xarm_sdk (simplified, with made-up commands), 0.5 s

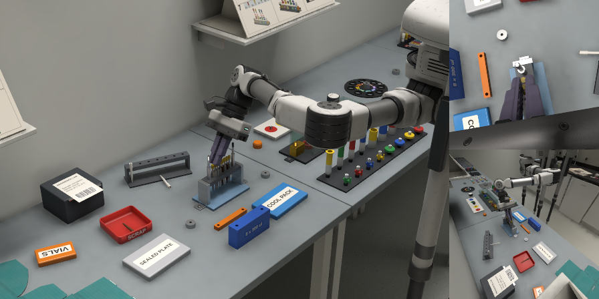R 632 348 120, 0 53 -85, 100 0 1, 6. Base. Camera -413 1424 1038, 59 -63 -51, -73 -68 0
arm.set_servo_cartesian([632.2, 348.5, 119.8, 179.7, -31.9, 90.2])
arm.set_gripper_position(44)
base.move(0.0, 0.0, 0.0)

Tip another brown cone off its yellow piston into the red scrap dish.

arm.set_servo_cartesian([632.1, 347.0, 122.8, 179.7, -31.9, 90.2])
arm.set_gripper_position(160)
